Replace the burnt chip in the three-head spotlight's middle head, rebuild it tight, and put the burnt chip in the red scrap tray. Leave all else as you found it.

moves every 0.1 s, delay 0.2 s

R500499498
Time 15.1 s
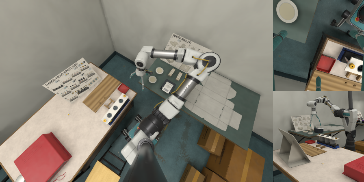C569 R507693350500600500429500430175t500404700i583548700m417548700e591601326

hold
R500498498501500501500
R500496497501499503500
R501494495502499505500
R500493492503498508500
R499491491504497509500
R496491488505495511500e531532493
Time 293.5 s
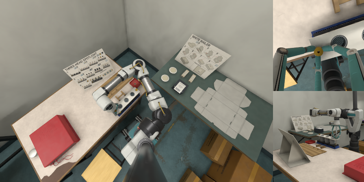C569 R449715284500600500597500476019t500485699i513509699m486507699e503645354

R500499499500579500500
R500499499500578499500e502493500
R500499499500578499500t500511497i484490494m516491494
R500499499500578500500t500504499i495497498m505497498
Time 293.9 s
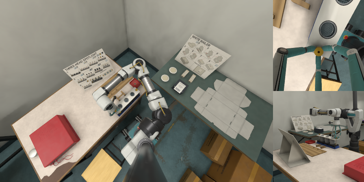C569 R449715284500600500546500411019t500485699i514509700m486508699e504644354

R500499499500575500500t500499500i500501500m499500500
R500499499500556500500t500499500i501501500m499501500
R500499499500529500500t500498500i501501500m498501500
R500499499500491500500t500498500i501501500m498501500
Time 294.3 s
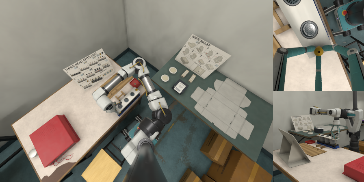C569 R449715284500600500467500406022t500484699i516510700m485509700e504641354

R500499498500458500500t500496500i502502500m497501500e502503501
R500499498500436500500t500497500m497501500
R500499498500426500500i502501500
R500499498501423500500t500499500m499501500
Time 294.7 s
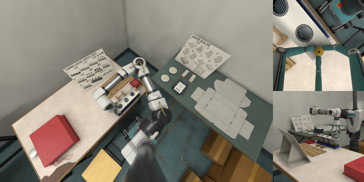C569 R449715284500600500474500403028t500480699i517512700m482510700e504642354

R500499499501422500500i501499499
R500498499501422500500
R500498498500422500500e502506501
R500499499500422500500t500499500
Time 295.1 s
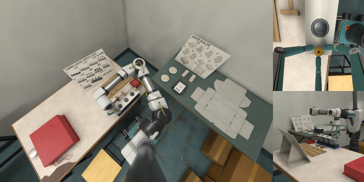C569 R449715284500600500553500415031t500478699i519512700m481511700e503644354

R500499499500422500500
R500499499500422500500
R500499498500422500500
R500499498500421500500e501506501
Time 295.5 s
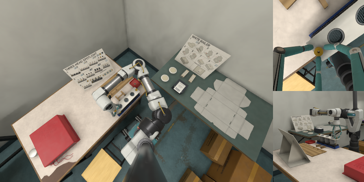C569 R449715285500600500598500482032t500478699i519511699m481511700e503647354

R500499498500421500500
R500499499500421500500
R500499499500422500500
R500499499500422500500e502506501
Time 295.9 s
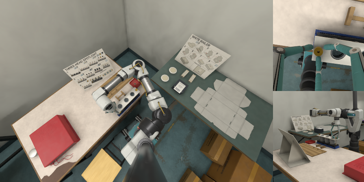C569 R449715284500600500579500561032t500478699i519511699m481511700e503648354

R500499499500422500500
R500499498500421500500
R500499498500421500500
R500499498500421500500e502504501
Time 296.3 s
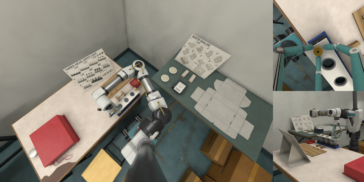C569 R449715284500600500508500600032t500478699i519511699m481511700e502650354

R500499499500422500500
R500499499500422500500
R500499499500422500500
R500499499500422500500
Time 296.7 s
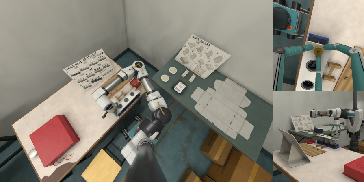C569 R449715284500600500431500572032t500478699i519511699m481511700e502651354

R500500499500422500500t500502500i498499500m503498499e503503501
R500500499500422500500t500504500i496498500m505497499
R500499499500425500500m504497500
R500499498500444500500t500504500i497498500m503498500
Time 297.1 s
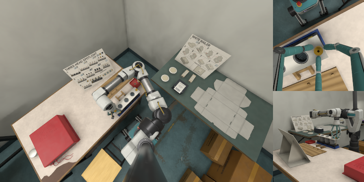C569 R449715284500600500400500497029t500479699i518511699m482510699e502652354

Rt500504500i496498500m503498500
Rt500504500i501500500m504498500
Rt500503499i496496499m505498499
Rt500508497i489491496m513495496
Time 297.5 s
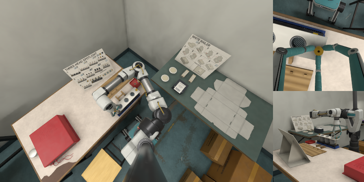C569 R449715284500600500418500443022t500483700i515510700m485507699e502653354

Rt500510496i485489494m516493494
R500499499500504500500i486490494
R500499499500523500500
R500499498500546500500m514495495
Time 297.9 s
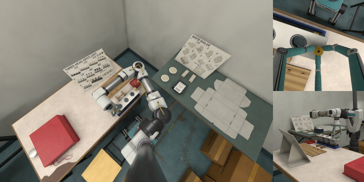C569 R449715284500600500419500442020t500484699i514510699m486506699e502653354

R500499498501564500500
R500499498501573500500i485493495m513492495e502495501
R500499498500577500500
R500499498500578500500t500511496i484494494m513490494
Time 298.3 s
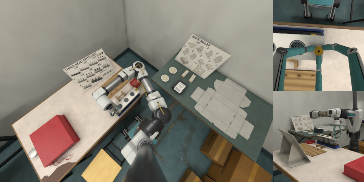C569 R449715284500600500401500484020t500484699i516507699m488509699e502653354

R500499498500579500500
R500499498500578500500t500513496i482493493m516489493e504496502
R499499499500579500500t500514495i480492492m518488492
R499499499500578500500t500515495i480491492
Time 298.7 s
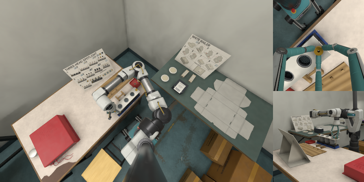C569 R449715284500600500422500562019t500483698i515508699m487507699e502651354

R499499499500579500500m519488491
R499499499500578500500
R499499499500579500500e505493502
R500499499501579500500
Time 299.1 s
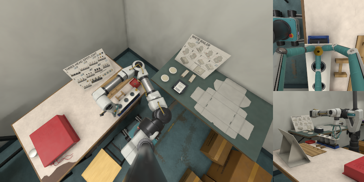C569 R449715284500600500493500600019t500484698i514508698m486507699e502650354

R500499499501579500500
R499499499501578500500
R499499500501578500500
R499499500500578500500
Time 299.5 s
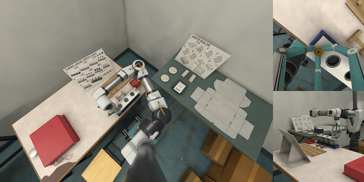C569 R449715284500600500570500571019t500484698i514509698m486507699e502648354

R500499500500579500500
R500499500500579500500e505493501
R500499499501579500500m521488491
R500499499501578500500
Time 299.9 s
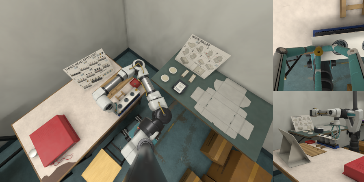C569 R449715284500600499600500496019t500484698i513509698m486507699e503647354

R500499499501578500500
R500499499500578500500
R500499499500579500500
R500499499500579500500t500510497i486492495m516491494e504492501
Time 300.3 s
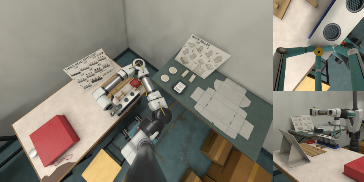C569 R449715284500600500564500423019t500485698i513509699m486507699e503645354

R500499499500579500500t500503499i495497498m505497498
R500499499500575500500t500499500i500501500m499500500
R501499499500555500500t500499500i500501500m498500500
R500499499500528500500t500498500i500501500m498500500
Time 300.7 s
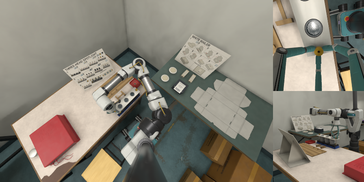C569 R449716284500600500486500401020t500484698i515509699m486508699e503642354

R500499499500490500500t500498500i501502500m498501500
R500499499500459500500t500498500
R500499498500437500500
R500499498500427500500t500499500i501500500m498501500e501507501
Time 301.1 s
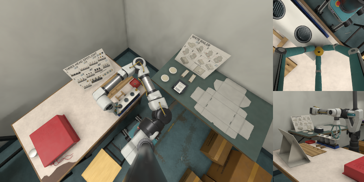C569 R449715284500600500460500408025t500481698i516511699m484509699e504642354

R500499498501423500500t500498501i502500500m498501500
R500499499501422500500t500498501m498501500
R500499499501421500500t500498501m499501500
R500499499500421500500i501500500
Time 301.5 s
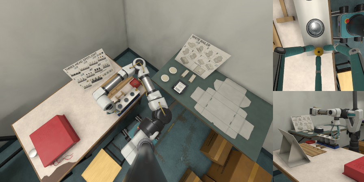C569 R449715284500600500534500406029t500480699i518511699m482510699e503644354

R500499498500422500500t500499500e502506501
R500499498500422500500
R500499498500422500500
R500499498500421500500
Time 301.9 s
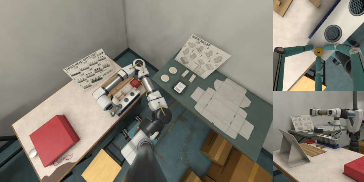C569 R449715284500600500593500462031t500478699i519512699m481511699e503646354

R500500499500421500500
R500499499500421500500
R500499499501422500500e501505501
R500499499500422500500
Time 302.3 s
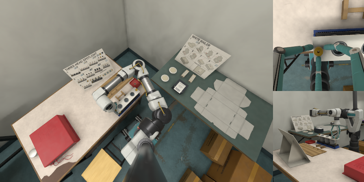C569 R449715284500600500590500544032t500478699i519512699m481511699e503649354

R500499498500422500500
R500499498500422500500e502504501
R500499499500422500500
R500499499500421500500
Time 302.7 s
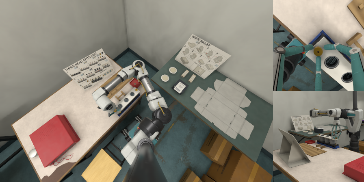C569 R449715284500600500528500596032t500478699i519512699m481511699e502650354

R500499499500421500500
R500499499500421500500
R500499499500422500500e503503501
R500499498500422500500
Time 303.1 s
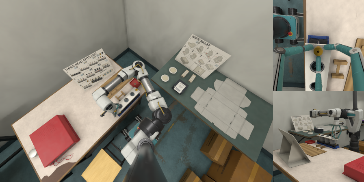C569 R449715284500600500447500585032t500478699i519512699m481511699e502651354

R500500498500422500500
R500500498500422500500t500502500i499499500m502499500
R500500499500421500500t500504500i497498500m504498500
R500499499500425500500t500504500
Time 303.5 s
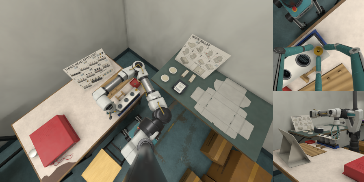C569 R449715284500600500402500518032t500478699i519512699m481511699e502652354

R500499499500445500500t500504500i497498500m504498500
R500499499501468500500t500504500i497498500m504498500
Rt500504500i497498500m504498500
Rt500502499i497498499m503498499
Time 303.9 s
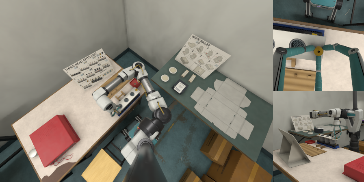C569 R449715284500600499415500447023t500482699i516510699m485509699e502654354

Rt500508497i490493496m510494496
Rt500514494i482489492m518490492
R500499498500504500500t500516494i480487491m521489491
R500498498500523500500t500515495e504496502
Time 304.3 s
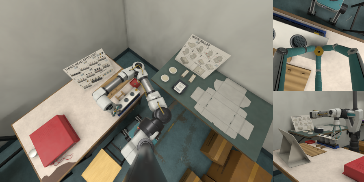C569 R449716284500600500419500442019t500484699i515509699m487507699e502654354

R500498498500546500500i481488492
R500498498500564500500
R500499498500573500500m519488492
R500499498500577500500
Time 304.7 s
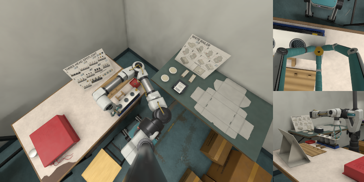C569 R449716284500600500403500474019t500485698i515508699m487508699e502653354

R499499499500578500500e504496502
R499498499500579500500
R499498499500578500500
R499499499500579501500
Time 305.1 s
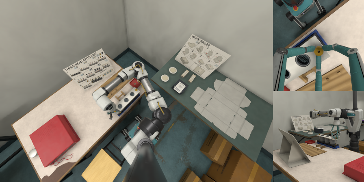C569 R449716284500600500415500553019t500484699i515508699m487508699e502652354

R499499499500578501500i480490492
R499499499500579500500e504495501
R499499499500579500500
R499499499500579500500
